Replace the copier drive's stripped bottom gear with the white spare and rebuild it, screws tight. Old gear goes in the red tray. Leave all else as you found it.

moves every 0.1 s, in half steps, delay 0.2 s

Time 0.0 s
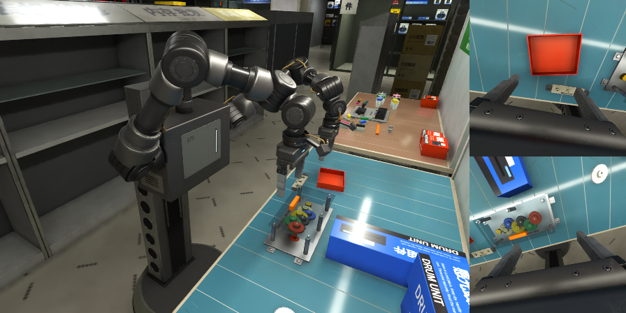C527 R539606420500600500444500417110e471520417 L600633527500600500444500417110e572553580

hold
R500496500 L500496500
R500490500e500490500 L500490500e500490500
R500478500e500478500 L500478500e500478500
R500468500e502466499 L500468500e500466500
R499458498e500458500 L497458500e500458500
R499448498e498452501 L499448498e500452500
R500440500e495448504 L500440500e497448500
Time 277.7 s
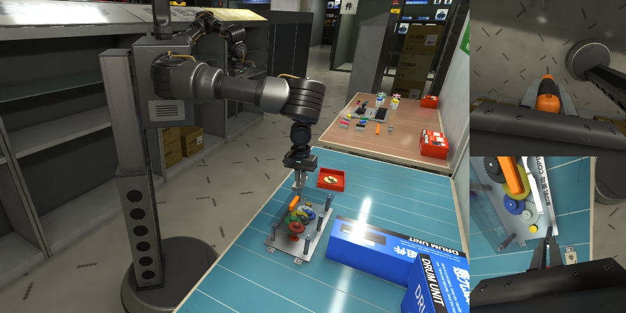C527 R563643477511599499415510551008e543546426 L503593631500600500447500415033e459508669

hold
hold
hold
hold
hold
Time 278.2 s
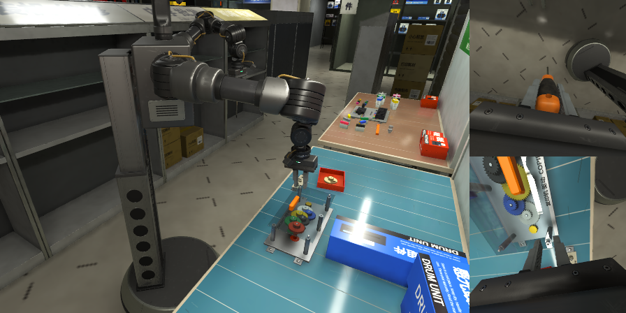C527 R563643477511599500414509551024e542546426 L503593631500600500447500415033e459508669

R500496503
R502488506
R506480521
R510476540500500503500
R517478570499500506500
R524484592500500507500
R528492611500500507500
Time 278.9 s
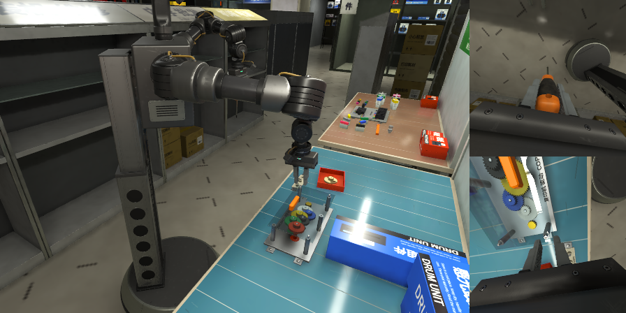C527 R564640481510600499414509551024e544544429 L503593631500600500447500415033e459508669

R528498614502500509500
R527508610502500509500
R526520598500500507500
R518542574501500504500
R514558552
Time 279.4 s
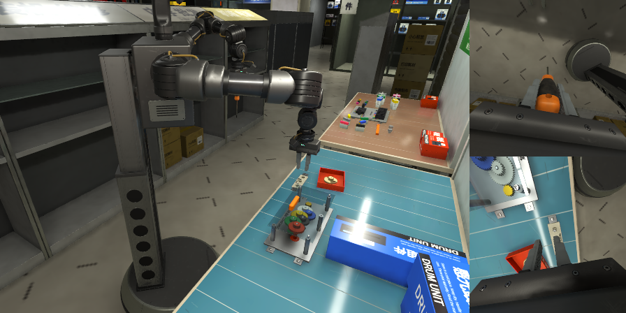C527 R571638506503600500414502551024e548545455 L503593631500600500447500415033e459508669

R507568522501500502500
R502564506
R496548495
R496528495
R498510497
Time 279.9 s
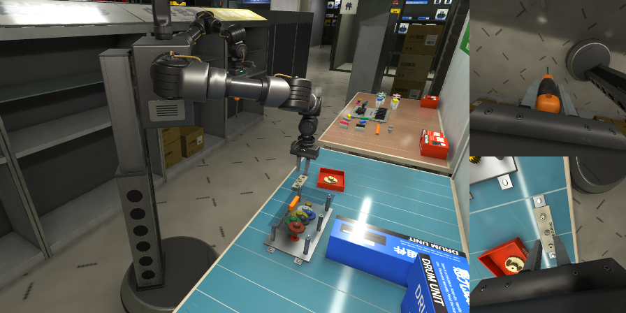C527 R574652517499600500414499551024e546555471 L503593631500600500447500415033e459508669

R499504498
hold
hold
hold
hold
hold
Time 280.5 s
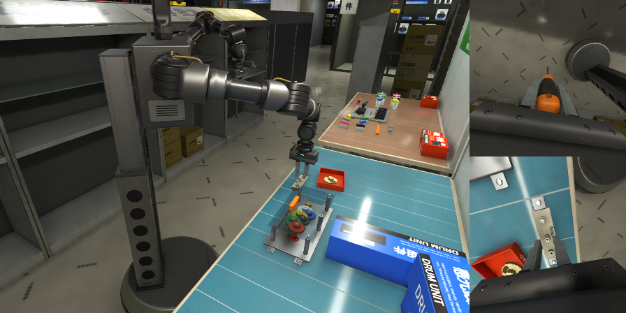C527 R573655517500600500414500551024e546557471 L503593631500600500447500415033e459508669

R500504500
R500508500
R500516500
R502518499
R502516499
R500510500
hold
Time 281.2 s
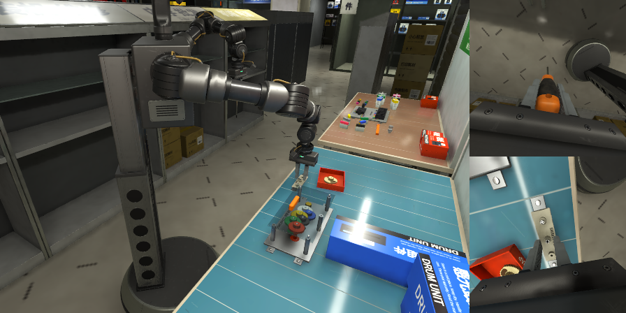C527 R573658517500600500414500551024e545559471 L503593631500600500447500415033e459508669

hold
hold
R500500500500500500476
hold
hold
hold
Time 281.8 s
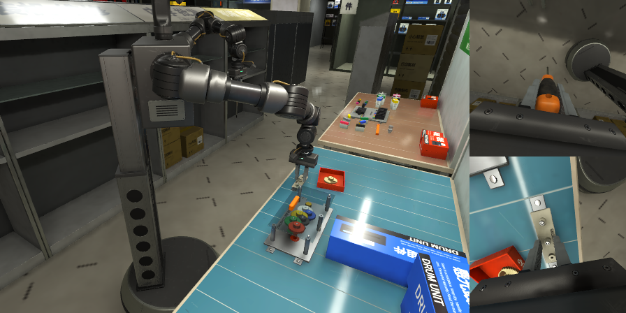C527 R573659517500600500414500551024e545560472 L503593631500600500447500415033e459508669

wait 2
R502498499
R502494499
R500486500
R500474500
R500460500
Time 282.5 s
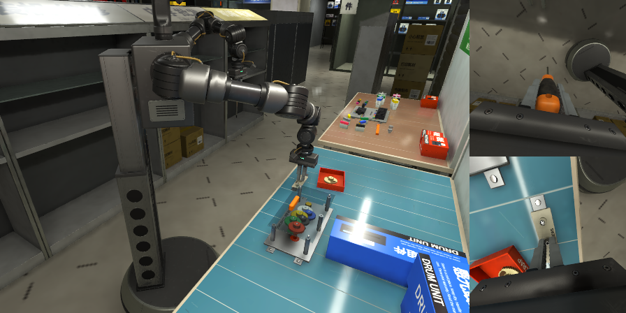C527 R574659517500600500414500551008e545560472 L503593631500600500447500415033e459508669

R500446500
R499438498
R499432498
R498436494500498500500
R499440486500496500500
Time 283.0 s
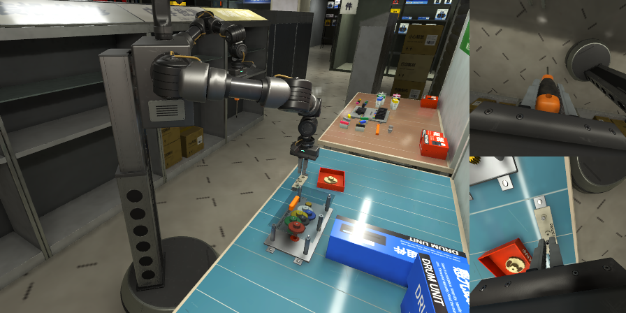C527 R574649517500600500414500551008e547553469 L503593631500600500447500415033e459508669

R500456460498488501500
R499472428498478501500
R498488397500468500500
R497496380500464500500
R499500376500462500500
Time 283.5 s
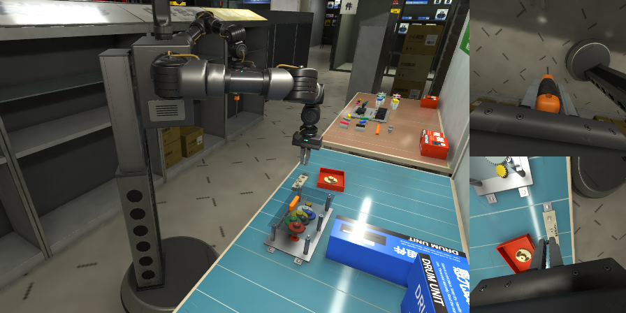C527 R573636510500600500410500544008e548544460 L503593631500600500447500415033e458508669

R498500377500462500500e484480395
R498500377500462500500e479478396
R498500377498462501500
R496502378498462501500
R498498374498462501500
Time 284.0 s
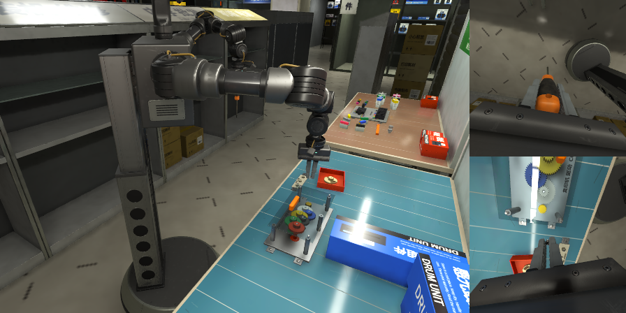C527 R573636483501600500401501517008e545539433 L503593631500600500447500415033e459507669

R498500374500462500500
R498500377500462500500
R498502387500464500500
R499506406500470500500
R499512436498480501500
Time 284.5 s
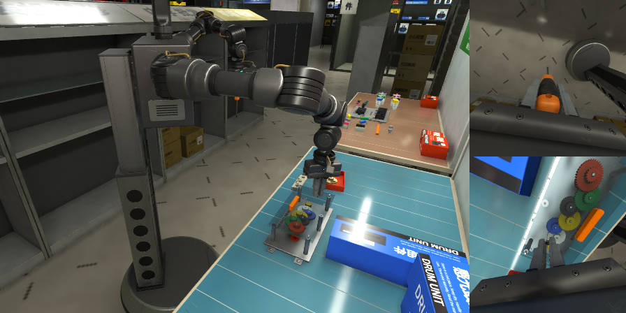C527 R572636453500600500401500485008e536536412 L503593631500600500447500415033e459508669

R501514464
R502512486
R502506496500500500500
hold
hold
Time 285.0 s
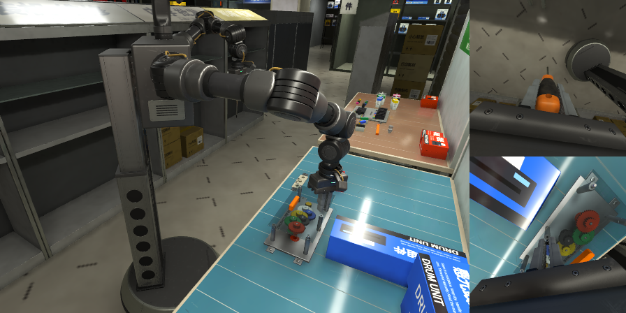C527 R572638436500600500405500467008e531537404 L503593631500600500447500415033e459508669

hold
hold
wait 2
R498504501
R498506501
R498512501
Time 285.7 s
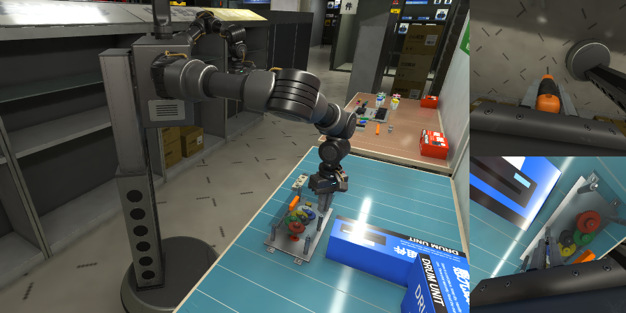C527 R572639436500600500405500467008e531537404 L503593631500600500447500415033e459508669

R500514503
R500514503
R500510503
R500508500
R500508500
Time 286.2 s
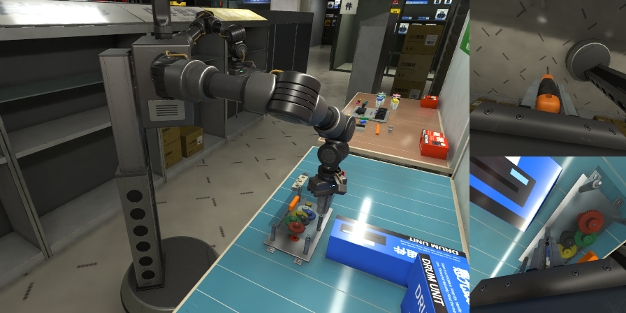C527 R572642436500600500406500467008e532539405 L503593631500600500447500415033e459508669

R500508500
hold
hold
R498502501502498499516
hold
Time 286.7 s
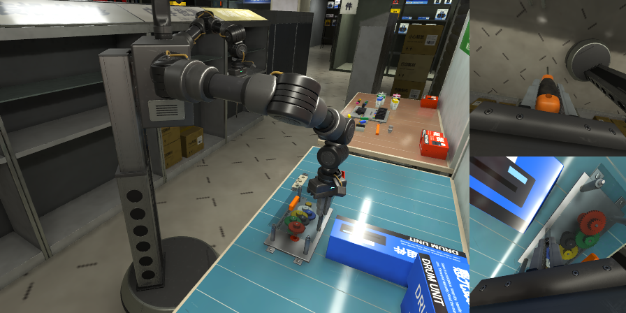C527 R572643436500600500405500467008e532540405 L503593631500600500447500415033e459508669

hold
hold
R500500500
hold
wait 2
R500488500
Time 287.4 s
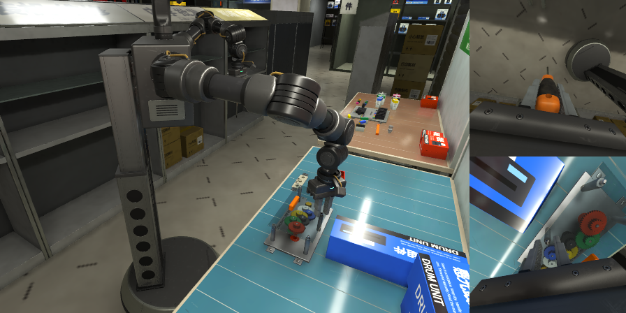C527 R572643436500600500406500467024e532540405 L503593631500600500447500415033e459508669

R500474500
R500456507500504500500
R498446521498508501500
R497454552500518500500e515470526
R495472584500528500500e528482547
R495490606500536500500
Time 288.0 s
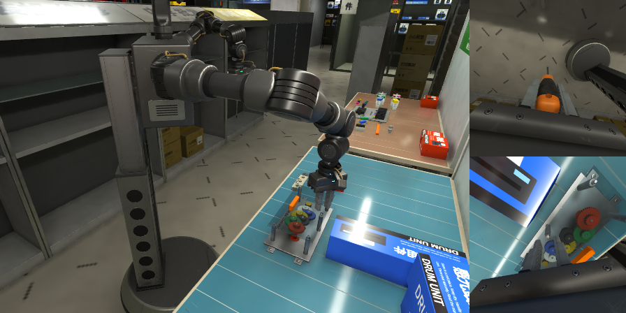C527 R572636438500600500405500469024e531536404 L503593631500600500447500415033e459508669

R496496621500540500500
R494500625500542500500
R494500625500544500500
R494498622500544500500
R494500622501542502500
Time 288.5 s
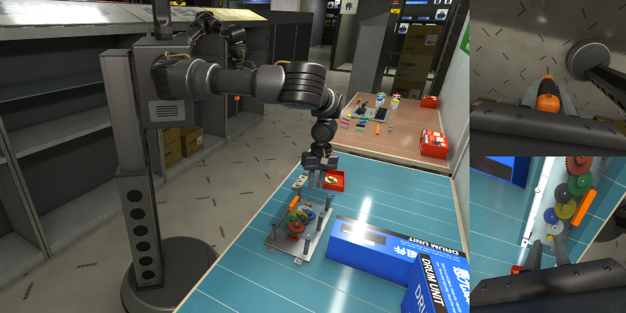C527 R571633463500600500400500497024e540535419 L503593631500600500447500415033e458508669

R492500623500542500500
R494502622500542500500
R495506616502540499500
R496518605502536499500
R495548574500526500500
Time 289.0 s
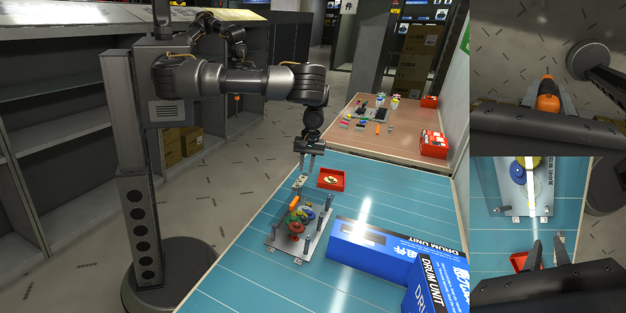C527 R570633492500600499406500533024e547539442 L503593631500600500447500415033e458508669

R498576544500516500500
R498594514
R498592501502502499500
R498566494
R496540495
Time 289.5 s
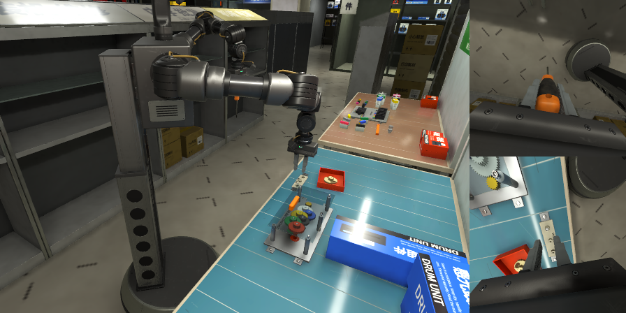C527 R569645509500600500414500551024e548550459 L503593631500600500447500415033e458508669

R498516497
hold
hold
hold
hold
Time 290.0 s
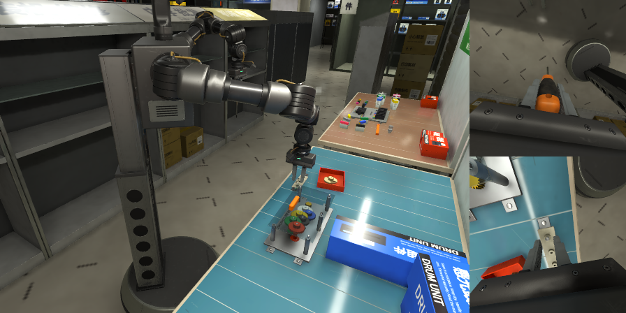C527 R568655508500600500414500551024e547556460 L503593631500600500447500415033e458508669

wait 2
R500504500
R500508500
R499516498
R500520497
R500518497
R502510499
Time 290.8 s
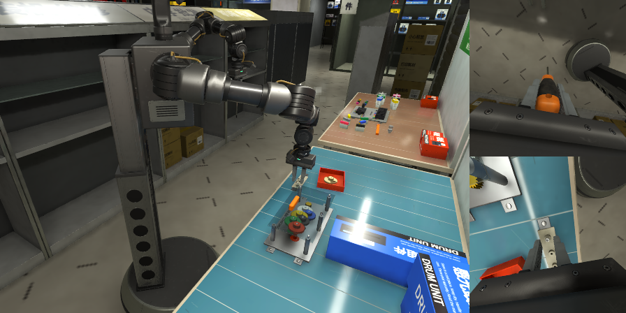C527 R568656508500600500414500551024e547557460 L503593631500600500447500415033e458508669

hold
hold
hold
R500500500500500500476
hold
hold
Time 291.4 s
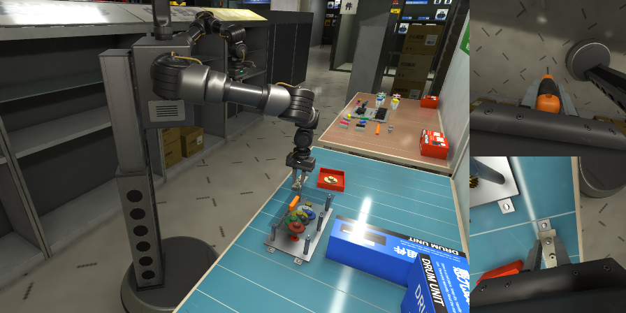C527 R569659508500600500414500551024e546559461 L503593631500600500447500415033e458508669

R499500498
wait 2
R500498500
R500494500
R500484500
R500472500e504474495
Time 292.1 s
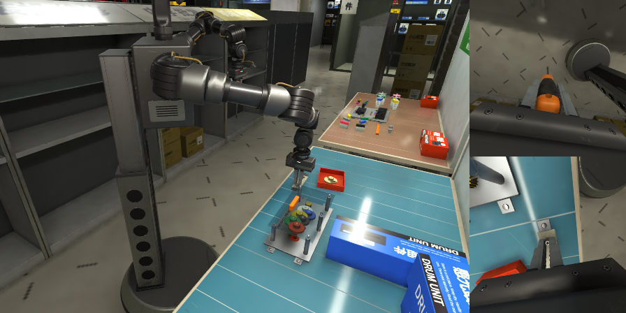C527 R569659508500600500414500551008e546559461 L503593631500600500447500415033e458508669

R500458500
R499446498
R500436500
R500434500
R499436496
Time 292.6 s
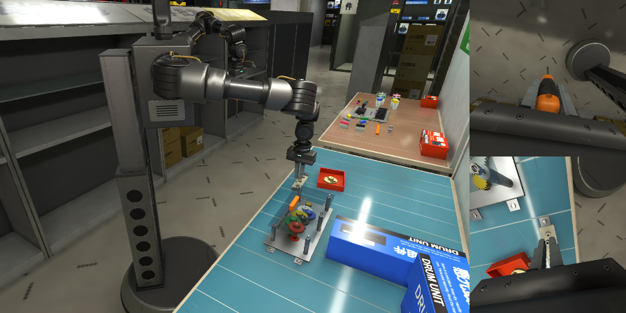C527 R568650508500600500414500551008e547553459 L503593631500600500447500415033e459508669

R494440489
R485452466
R472470436
R460486407
R453496390
